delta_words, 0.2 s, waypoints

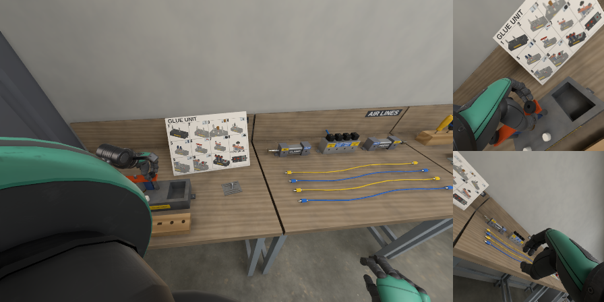R 344 483 119, 31 71 64, 12 -69 71, 19, tips 15 30 124, 24 64 125, 6 64 125, -10 40 66, -22 39 59. L -307 504 457, -1 100 -1, -2 -1 -100, 31, tips 16 -24 124, 23 -69 125, 6 -70 124, -10 -40 62, -22 -39 56. Base. Head 34 40. Camera 667, 0 64 77, 100 0 0

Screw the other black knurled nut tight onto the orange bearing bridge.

R right 0 open 1r500500500l500500500 L up 1 away 1 ccw 29 open 1t499498501i500500501m500501501r500500504l501500503 B500500500 E500500
